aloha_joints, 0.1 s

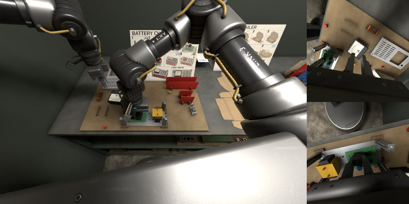R joints 108 -5 -108 114 -65 8 39, 380 14 72, 0 0 -100, 18 98 0, 25. L joints 119 17 -118 97 -68 25 82, 540 151 166, 0 0 -100, 100 7 0, 19. Torso joints 719. Base. Head -11 55. Camera 121 -14 544, 56 -11 -82, -19 -98 0
[2.076, 0.290, -2.056, 1.695, -1.184, 0.439, 1.439, 0.17, 1.882, -0.084, -1.888, 1.993, -1.131, 0.146, 0.674, 0.22, 0.719, 0.000, 0.000, 0.000, -0.192, 0.960]

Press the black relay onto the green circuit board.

[2.075, 0.290, -2.056, 1.695, -1.184, 0.439, 1.438, 0.18, 1.869, -0.089, -1.897, 1.991, -1.129, 0.132, 0.674, 0.00, 0.719, 0.000, 0.000, 0.000, -0.191, 0.960]
